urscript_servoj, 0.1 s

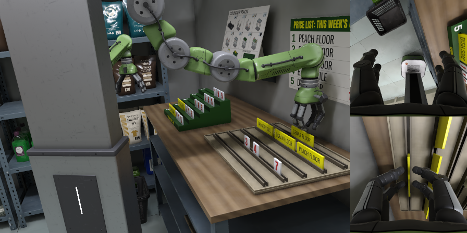R joints 74 26 32 39 140 119 -48, 237 -718 94, 0 0 -100, -41 91 0, 16, tips 19 -16 146, 18 16 146, -18 16 147, -18 -16 146. L joints -10 45 2 63 55 -142 155, 639 101 167, 0 0 -100, 0 -100 0, 126, tips 18 74 147, 18 -74 147, -18 -74 147, -18 74 147. Torso joints 793. Base. Camera -842 -469 503, 93 21 -31, 19 -98 -9
servoj([1.2836, 0.4477, 0.5588, 0.6822, 2.4398, 2.0813, -0.8415]) # right
rq_move(222) # right
set_thumb([0.019, -0.016, 0.146]) # right
set_index([0.018, 0.016, 0.146]) # right
set_middle([-0.018, 0.016, 0.147]) # right
set_ring([-0.018, -0.016, 0.146]) # right
servoj([-0.1680, 0.7841, 0.0280, 1.1056, 0.9649, -2.4752, 2.7035]) # left
rq_move(0) # left
set_thumb([0.018, 0.074, 0.147]) # left
set_index([0.018, -0.074, 0.147]) # left
set_middle([-0.018, -0.074, 0.147]) # left
set_ring([-0.018, 0.074, 0.147]) # left
set_torso([0.793])
set_base([0.000, 0.000, 0.0000])

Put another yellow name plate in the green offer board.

servoj([1.2810, 0.4375, 0.5375, 0.6948, 2.4535, 2.0452, -0.8107]) # right
rq_move(223) # right
set_base([0.000, 0.000, -0.0003])
